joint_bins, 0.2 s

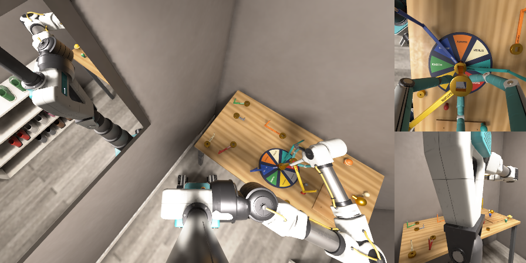R joints 106 122 -111 135 79 -91 77, 224 -560 965, 0 0 -100, 45 -89 0, 39, tips 0 -23 198, 22 14 199, -23 15 199. Torso joints 429. Base. Camera 34 -12 1928, 36 1 -93, 1 -100 -1

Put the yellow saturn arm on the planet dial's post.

126 126 110 124 115 144 129 35 128 128 128 128 128 128 128 128 128 127 128 128 128
